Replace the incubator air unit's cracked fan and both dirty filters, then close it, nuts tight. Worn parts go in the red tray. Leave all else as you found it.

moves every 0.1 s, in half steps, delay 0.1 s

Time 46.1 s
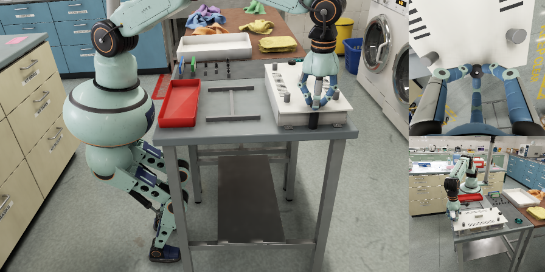C533 R572610455501600500583500444021t500482646i515510646m483509646e496532494

R500498500500380500500
R500498500500382500500
R500498500500382500500i489491494
R500498500500380500500
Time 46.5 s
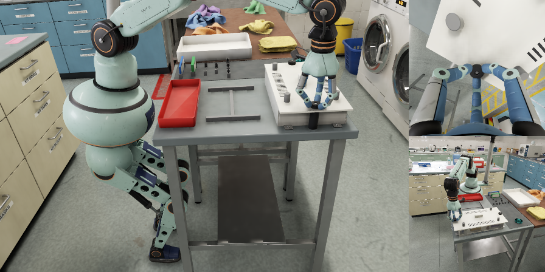C533 R572610455501600500595499531021t500482646i516509647m484509646e496532494

R500498500500384500500
R500498500500384500500
R500498500500384500500
R500498500501384498500
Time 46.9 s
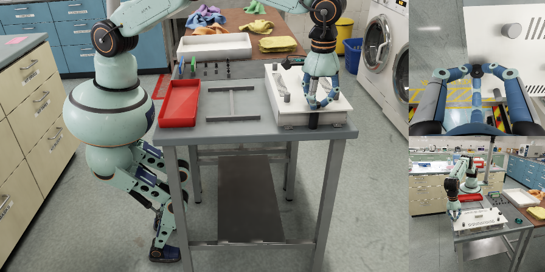C533 R572610455500600500536500593021t500482646i516509647m484509646e496532494

R500498500501382498500
R498498499500382500500
R500498500500380500500
R500498500500390500500
